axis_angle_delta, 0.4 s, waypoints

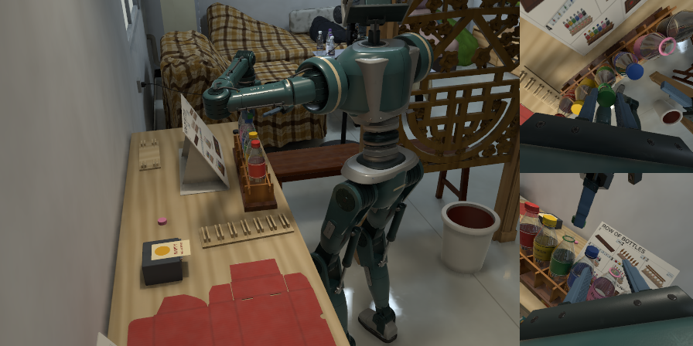R 454 150 258, 12 98 -15, 77 1 64, 56. L 375 269 286, -1 0 -100, 21 -98 0, 30. Base. Camera -1039 1227 971, 72 -51 -48, -59 -80 -4

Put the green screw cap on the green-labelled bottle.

right position: -4.6 1.4 -1.6; rotation: 0.45 0.74 -0.49 29.3
left position: 0.0 0.0 0.0; gripper: 0.1
base: 0.0 0.0 0.0
